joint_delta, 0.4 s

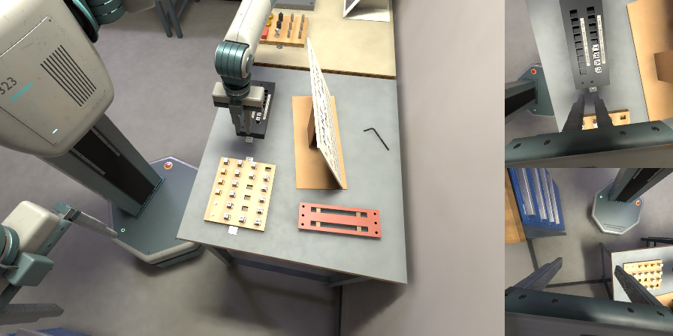R joints 102 58 -77 138 -69 100 -97, 393 -261 1074, 0 0 -100, 0 100 0, 128. L joints 86 53 -99 135 80 -83 8, 433 235 873, 0 0 -100, 97 26 0, 22. Torso joints 688. Base. Camera 701 -162 1540, -24 38 -89, 89 44 -5

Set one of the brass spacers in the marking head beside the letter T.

R503500502499504501500500 L492336511475503488638500 T497 B500500500
